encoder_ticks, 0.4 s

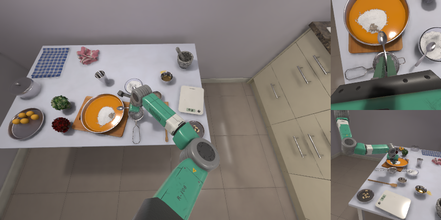R joints 19 59 -99 96 79 -62 128, 331 369 125, -24 45 -86, 81 58 7, 8. Torso joints 240. Camera 245 33 768, 29 22 -93, 60 -80 0
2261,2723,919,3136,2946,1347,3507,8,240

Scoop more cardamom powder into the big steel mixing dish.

2018,2840,901,3144,2825,1183,3703,5,240
